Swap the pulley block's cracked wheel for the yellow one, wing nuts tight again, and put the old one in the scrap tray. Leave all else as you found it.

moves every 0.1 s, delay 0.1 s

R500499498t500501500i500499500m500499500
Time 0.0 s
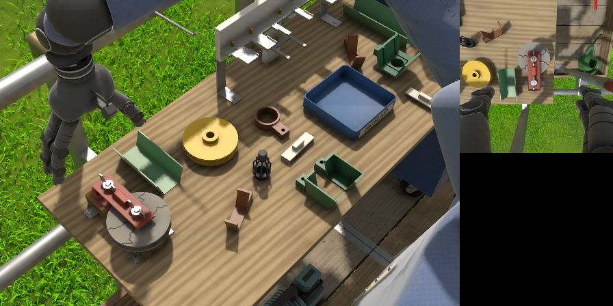C553 R439707413500600500426500433152t500408677i515590678m485590678e543603449

R502500497t500503501i500498501m500498501
R504502496t500510504i500492503m500492503
R505502495500499501500t500502500i500499500m500499500
R505502495t500510503i500492502m500492502
R506503495500499500500t500498497i500501498m500501498
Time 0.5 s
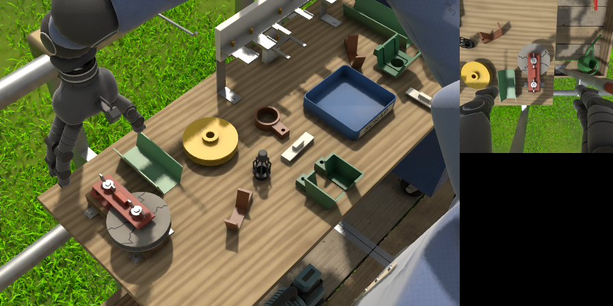C553 R441708412499600500426500433148t500415679i515585680m485585680e544603451

R506503495t500500498i500499498m500499498
R505502495t500499497i500500498m500500498
R505502495500499500500t500503499i500497499m500497499
R505503494t500504500i500496500m500496500
R506503494t500504500i500495500m500495500
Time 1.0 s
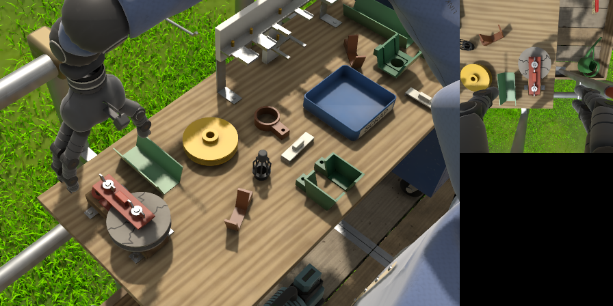C553 R443710410500600500427500432141t500418677i515581678m485581678e545604453

R506502495t500503500i500495500m500495500
R505502495500499500500i500496500m500496500
R505503495t500502500i500496500m500496500
R505503496t500503500i500496500m500496500
R505503496500499499500t500503500i500496500m500496500
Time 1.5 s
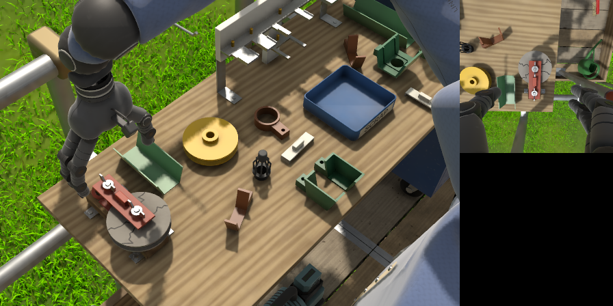C553 R446712408499600500428500431131t500422677i515575678m485575678e545605454

R504503495t500504500i500496500m500496500
R504504495t500503500i500496500m500496500
R504504495t500504500i500496500m500496500
R504504496500499500500t500508500i500496500m500496500
R504503496t500504500i500495500m500495500e501500502
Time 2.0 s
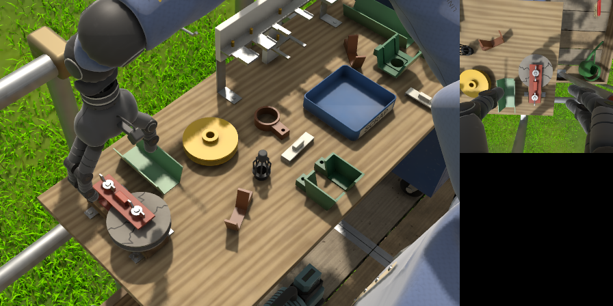C553 R449714406500600500429500430118t500428677i515569678m485569678e545606455

R504504496t500508500i500495500m500495500
R503504496t500502500i500495500m500495500
R503504496t500508500i500495500m500495500
R503504496500499500500t500502500i500495500m500495500
R503505496t500507500i500495500m500495500
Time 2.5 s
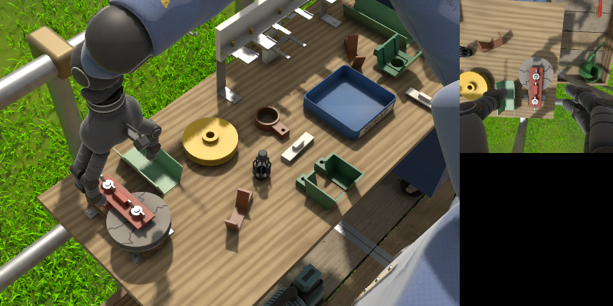C553 R450717404500600500429500429102t500437677i515562678m485562678e545606456

R503505497t500502500i500495500m500495500
R503504497t500507500i500495500m500495500
R502504497t500502500i500495500m500495500
R502505497t500507500i500495500m500495500
R502505497t500502500i500495500m500495500
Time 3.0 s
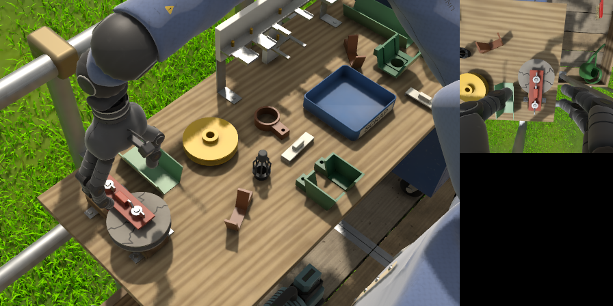C553 R452720403500600500430500429090t500442677i515555678m485555678e545608458

R502505497500499500500t500507500i500495500m500495500
R502505497t500502500i500495500m500495500
R502506498t500504500i500495500m500495500
R501506498t500504500i500495500m500495500
R501506498i500495500m500495500
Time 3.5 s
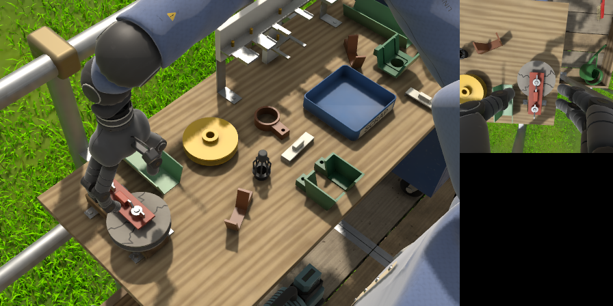C553 R453724403500600500430500428077t500448677i515548678m485548678e544610459

R501506498t500505500i500495500m500495500
R501506498t500505500i500495500m500495500
R500506498t500505500i500495500m500495500e498502500
R500506498t500505500i500495500m500495500
R501506498t500505500i500495500m500495500
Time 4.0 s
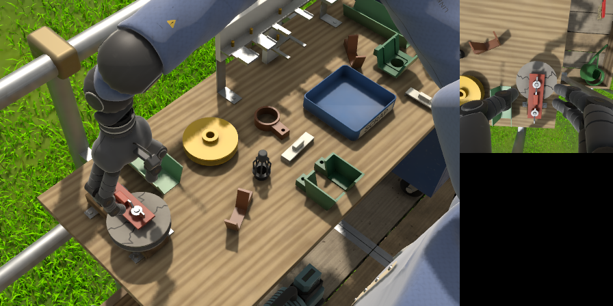C553 R453727402500600500430500428063t500455677i515541678m485541678e543611459

R501506499t500505500i500495500m500495500
R500506499t500505500i500495500m500495500
R500507499t500506500i500495500m500495500
R500507499t500503499i500498499m500498499
R500507499t500511497i500492498m500492498
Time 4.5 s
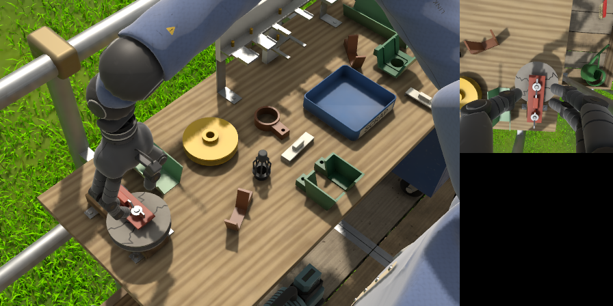C553 R453732402500600500430500428049t500463677i515535678m485535678e542613461

R500506499t500505500i500496500m500496500
R500504498t500508498i500494499m500494499
Rt500517495i500486497m500486497
R500500499t500504500i500497500m500497500
Rt500495502i500503501m500503501
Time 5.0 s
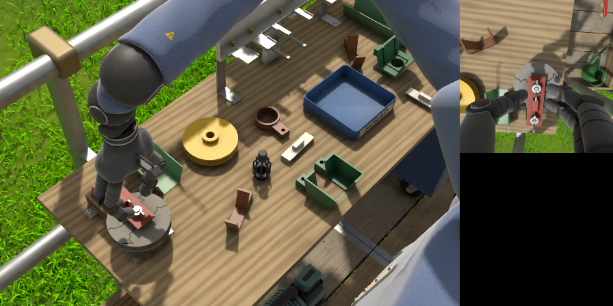C553 R453734402500600500430500428024t500477673i515524676m485524676e541615461

hold
hold
hold
R499498497
hold
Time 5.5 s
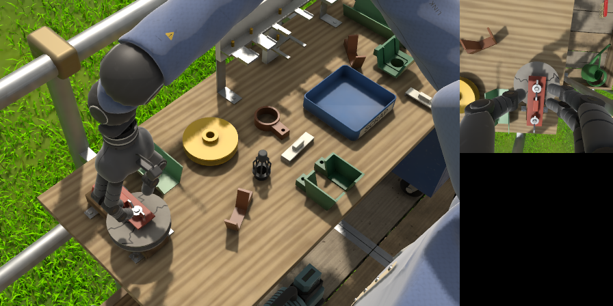C553 R453734402500600500430500428039t500469676i515530677m485530677e541615461

hold
hold
R493500492
R485502484
R478504478e478505480
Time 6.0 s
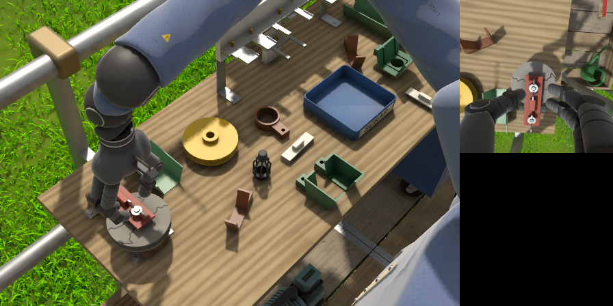C553 R450734399500600500430500428039t500468676i515530677m485530677e537616458

R477506477e478505479
R486511484
R497515492
R513510493500500501500
R526502493
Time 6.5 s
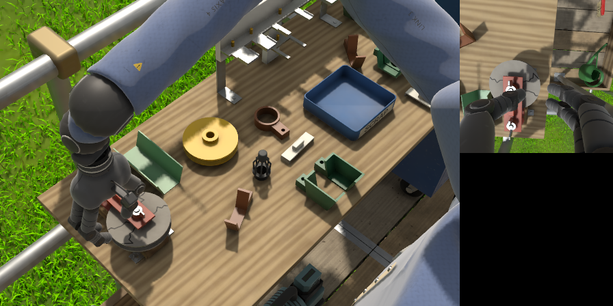C553 R446740392501600500430500428039t500468676i515530677m485530677e530619453

R527497507
R520497522e520497520
R501497530t500498501
R484497527
R471498511t500498501
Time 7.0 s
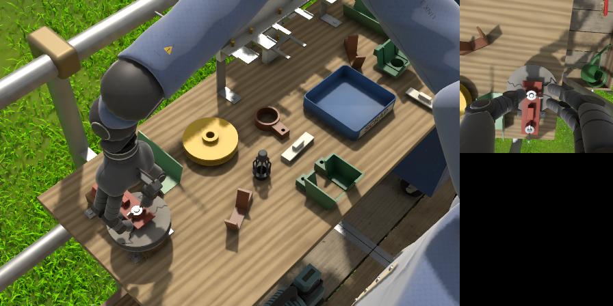C553 R451739402500600500430500428039t500468677i515530677m485530677e537618461

R468499492
R479499476e479502477
R495499467e486499482
R515499471e498498495
R528499483t500502499
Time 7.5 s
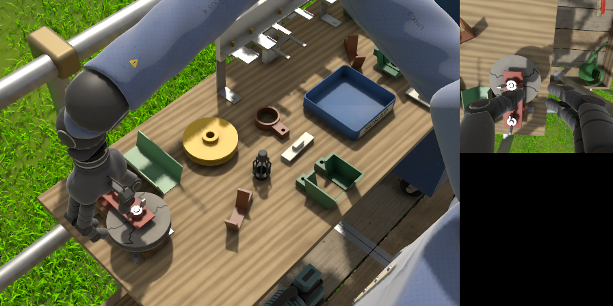C553 R444739392500600500430501428041t500467677i515530677m485530677e530618452

R531499503
R525499520
R508499529
R489499529t500498500e506502508
R474499516
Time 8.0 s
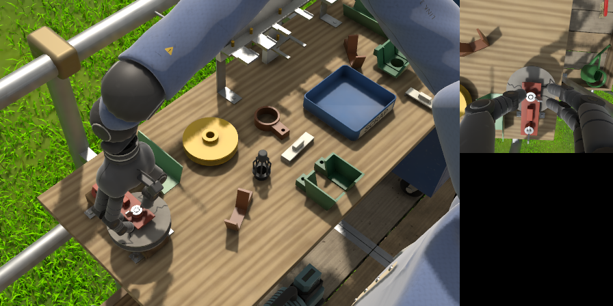C553 R451739401500600500430499428038t500469676i515530677m485530677e538618461

R468499499
R475500480t500499501
R489500469
R509499469e494498491
R525499478t500502500
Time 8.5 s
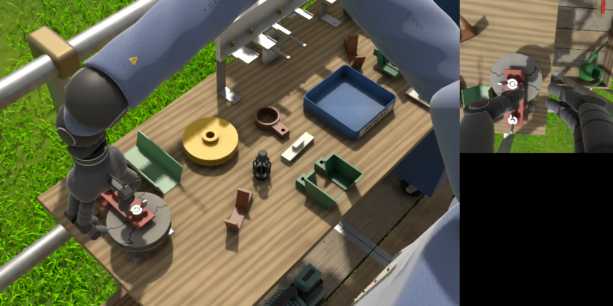C553 R443739393500600500430500428041t500466677i515530677m485530677e530619452

R531498497
R528499515t500501500
R513499528
R495499531t500499500e510501512
R478499520e496501497
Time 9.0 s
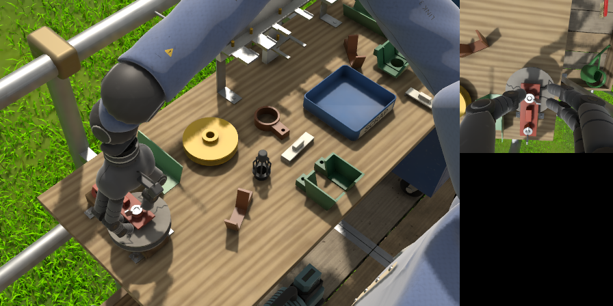C553 R452739401500600500430499428038t500469677i515530677m485530677e538618461

R469499504
R472499484t500499500
R483499472
R503499469
R521499474t500502499e501498499
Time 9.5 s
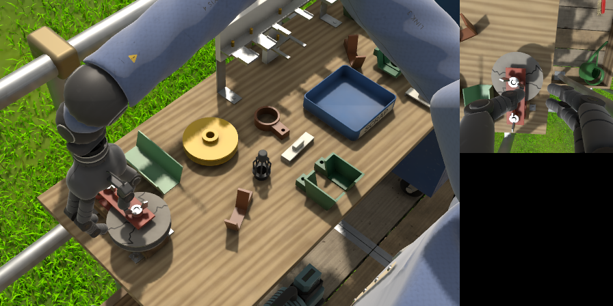C553 R442739394500600500430500428041t500467677i515530677m485530677e529619453

R531499491e513496512
R531499509e520498521
R518499525e519501523
R501499532t500498501e513502517
R482499524
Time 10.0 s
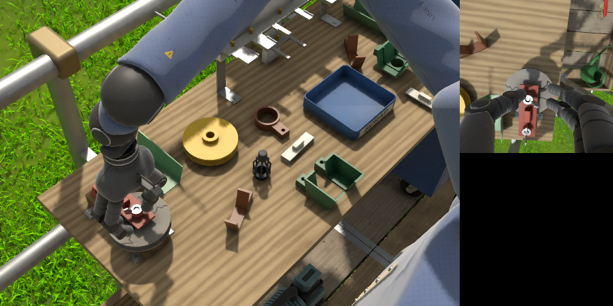C553 R453738400499600500430500428038t500470676i515530677m485530677e538618461

R470500510t500498501
R470500490
R479499475
R498499468e488500484
R516499470e498497494
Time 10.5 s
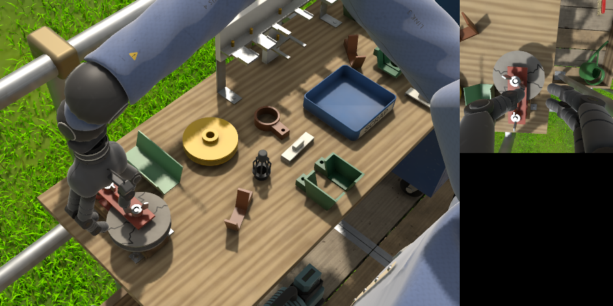C553 R442739395500600500430500428041t500467677i515530677m485530677e530619453

R529498486
R532498504t500501500
R522499521
R507500531
R488500525e503502505
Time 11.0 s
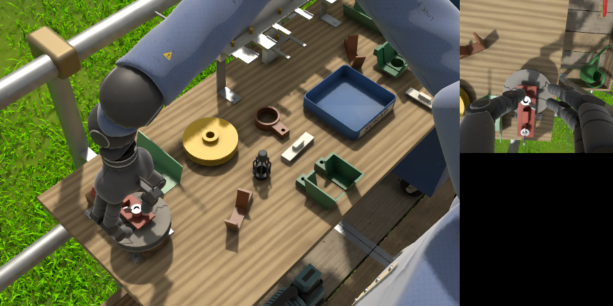C553 R453738399499600500430500428039t500468677i515530677m485530677e537619461

R475499513
R480498503
hold
hold
R501499500
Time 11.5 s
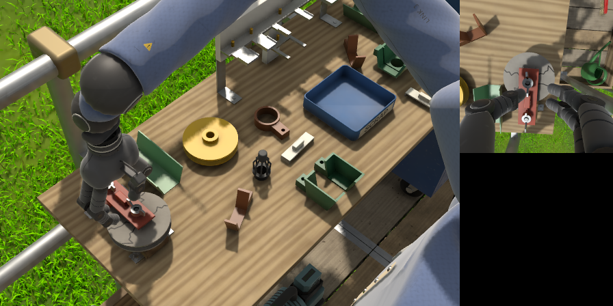C553 R446738403500600500430500428039t500468677i515530677m485530677e535619459

hold
hold
R506500499t500502499
R513501499t500505499i500498500m500498500
R515502500t500501500i500501501m500501501
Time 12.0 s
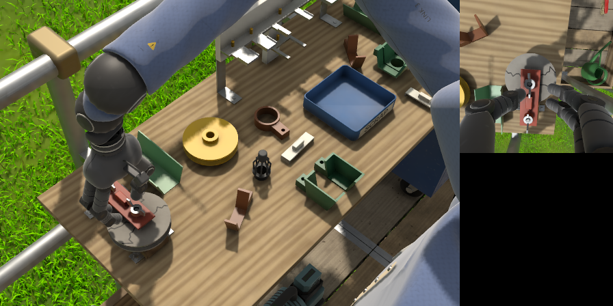C553 R449739403500600500430500428037t500470676i515530677m485530677e537619461

R513502500t500503500i500498500m500498500
R509503499i500498500m500498500
R505504499t500504500i500495500m500495500
R502506499t500504500
R501506499t500504500i500496500m500496500
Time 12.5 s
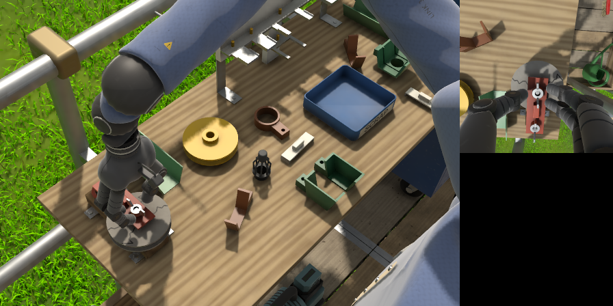C553 R453741403500600500430500428029t500474676i515526678m485526678e538620464

Rt500499500i500499500m500499500
Rt500502500i500498500m500498500
Rt500502500i500497500m500497500
Rt500504500i500496500m500496500
Rt500504500i500495500m500495500
